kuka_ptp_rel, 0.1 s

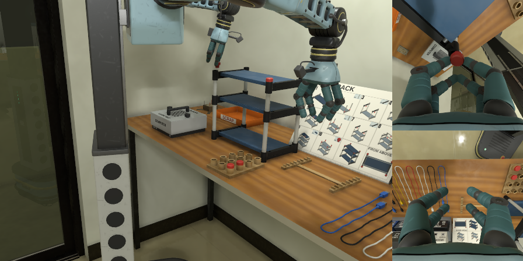R joints 89 81 -105 114 83 -76 -77, 402 -360 1061, 0 0 -100, -37 93 0, 32, tips 19 -24 131, 19 24 131, -19 24 131, -19 -24 131. L joints 96 73 -104 130 -86 94 -56, 310 274 1116, -24 9 -97, -40 -92 1, 17, tips 18 16 130, 19 -18 131, -19 -5 127, -19 5 127. Torso joints 881. Base. Camera -92 -1131 1297, 22 92 -31, 97 -23 1

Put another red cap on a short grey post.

R: PTP_REL {A1 0.01, A2 0.03, A3 0.00, A4 0.05, A5 -0.02, A6 -0.01, A7 0.03}
L: PTP_REL {A1 -0.02, A2 0.05, A3 0.03, A4 0.04, A5 -0.02, A6 0.01, A7 -0.01}
L: GRIP(2.0)
